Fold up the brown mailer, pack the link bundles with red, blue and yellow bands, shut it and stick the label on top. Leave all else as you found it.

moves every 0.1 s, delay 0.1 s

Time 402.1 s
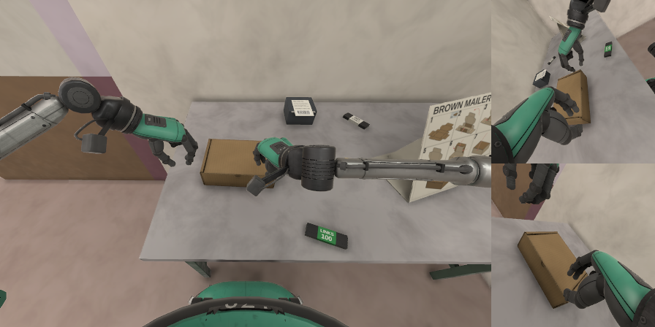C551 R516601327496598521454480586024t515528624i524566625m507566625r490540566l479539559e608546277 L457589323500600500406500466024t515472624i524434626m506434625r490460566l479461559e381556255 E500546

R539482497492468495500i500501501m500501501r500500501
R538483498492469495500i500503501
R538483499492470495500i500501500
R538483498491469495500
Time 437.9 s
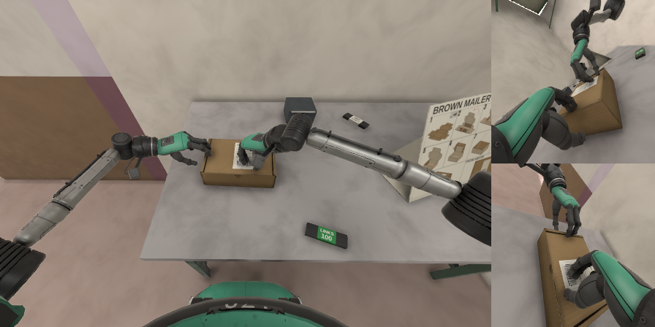C551 R504614340497600503427496568025t514527624i523567626m506567625r490540566l479539559e596566279 L460617352556581518423559477051t515486624i524421625m506420625r490460566l479461559e401582260 E500546

R500492499t502487500i500508500m500508500 L498497500
R502482499t502482500i500512500m500512500 L495488500
R507476498500498500500t500490500 L494479498499500503500
R514476494500495499500t499498500 L495475495499500504500m500499500
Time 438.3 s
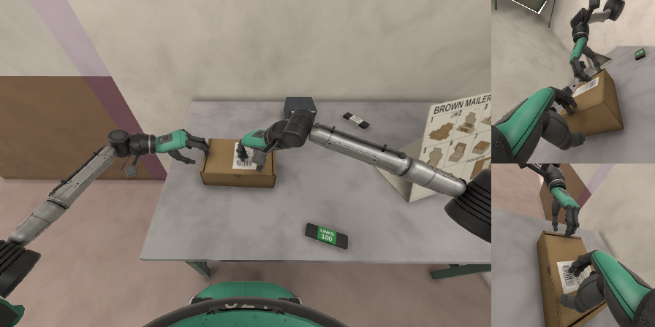C551 R506608339497600502426496568052t516511625i523578626m506578626r490540566l479539559e598564279 L459613351555582516421557476047t515486624i524421625m506428625r490460566l479461559e398580259 E500546

R525478489500492499500t499503500 L497475489498499507500m500494501
R533478486499490499500 L498477484496499510500m500494501
R540480484499488499500 L500478478495499513500m500496500e474474491
R542480483499487499500e531477475 L500479474495499515500m500498500
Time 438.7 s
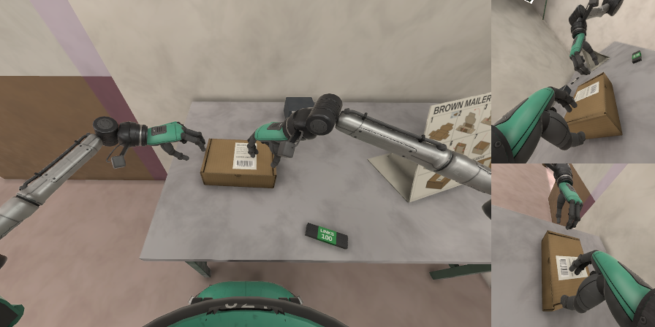C551 R518599334499600502418498557051t515514625i523579626m506580626r490540566l479539559e608557273 L458604345543589513415545473050t515486624i524421625m506422625r490460566l479461559e390572256 E500546

R543481482499486499500 L500480473495498516500
R543480482499486499500 L501479473495498516500
R544481481498486499500 L501480473494499516500
R541482483498487499500 L501480474494499516500
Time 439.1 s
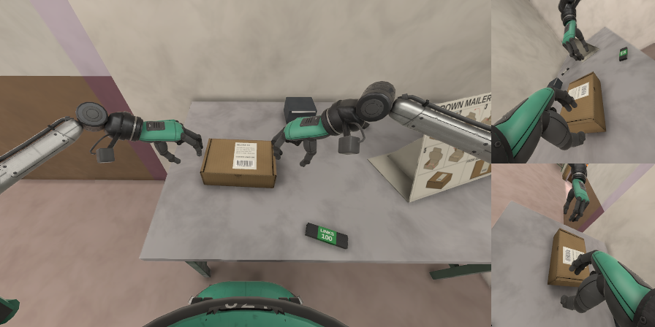C551 R533593327499600501410499543051t515514625i523579626m506580626r490540566l479539559e617550264 L457597334523597508408525468050t515486624i524421625m506421625r490460566l479461559e383563253 E500546

R527488489499491499500 L501480474494499516500
L501481476495499515500
L500488485496499510500
L500496494
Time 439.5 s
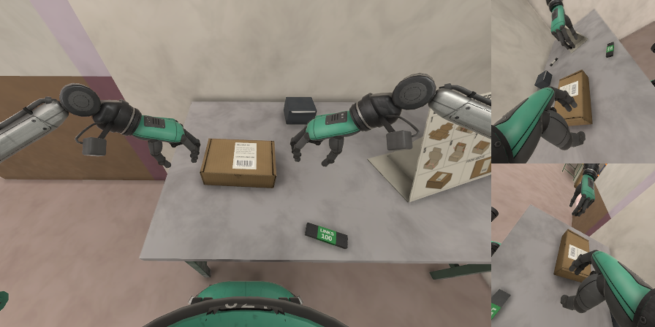C551 R542589324500600500406500533051t515514625i523579626m506580626r490540566l479539559e622546257 L456589324501600501406501465050t515486624i524421625m506421625r490460566l479461559e380556255 E500546

hold
L500500500500500500500
hold
hold
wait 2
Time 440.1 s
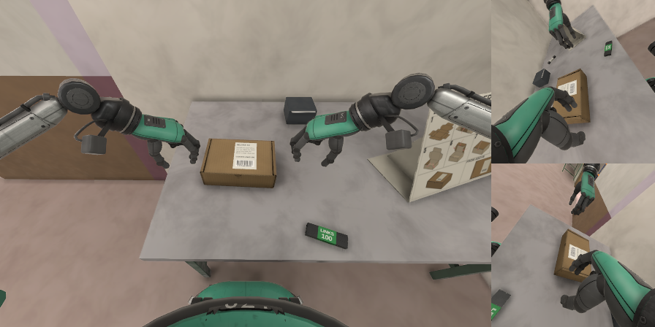C551 R542589324500600500406500533051t515514625i523579626m506580626r490540566l479539559e622546257 L457589323500600500406500465050t515486624i524421625m506421625r490460566l479461559e380556255 E500546

R500500499 L501500500
hold
hold
hold
hold
